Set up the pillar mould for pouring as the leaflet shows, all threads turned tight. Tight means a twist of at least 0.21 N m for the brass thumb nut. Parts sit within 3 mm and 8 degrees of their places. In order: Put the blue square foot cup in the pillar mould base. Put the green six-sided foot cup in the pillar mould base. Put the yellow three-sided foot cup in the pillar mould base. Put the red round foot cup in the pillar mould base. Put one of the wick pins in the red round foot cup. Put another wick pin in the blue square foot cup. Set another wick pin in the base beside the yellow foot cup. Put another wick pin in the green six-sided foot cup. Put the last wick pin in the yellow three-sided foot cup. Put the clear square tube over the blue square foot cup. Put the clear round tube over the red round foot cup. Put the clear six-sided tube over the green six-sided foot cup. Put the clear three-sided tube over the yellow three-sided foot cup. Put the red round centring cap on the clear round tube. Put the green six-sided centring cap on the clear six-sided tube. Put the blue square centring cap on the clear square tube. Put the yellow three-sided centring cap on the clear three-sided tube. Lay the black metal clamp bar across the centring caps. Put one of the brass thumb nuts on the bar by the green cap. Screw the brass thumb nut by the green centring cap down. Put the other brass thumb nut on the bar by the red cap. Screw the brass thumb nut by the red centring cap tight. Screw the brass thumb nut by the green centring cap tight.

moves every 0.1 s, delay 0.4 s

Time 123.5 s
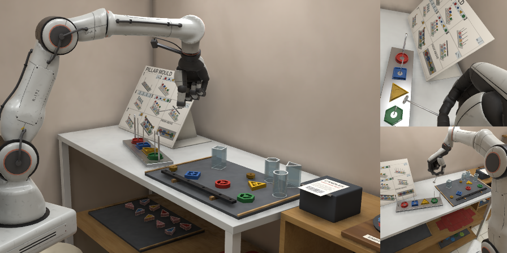C513 R494586679491598484515517597000t524556655i527573657m509563592r486560582l469558574e409521610

R506501481494506487500
R506501482495506487500
R507501482495505486500
R507501482494505486500
R507502482494506486500
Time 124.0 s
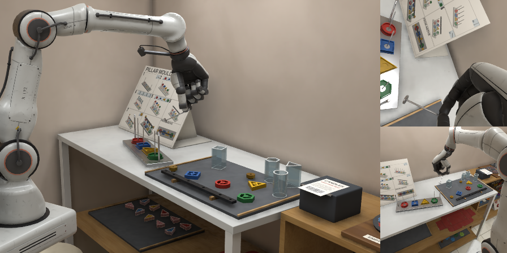C513 R499587668513596473531522592000t524556655i527573657m509563592r486560582l469558574e396517604

R507502482494506486500
R507502482494506487500
R507502482494506487500
R507503482494505486500
R507502482494505486500
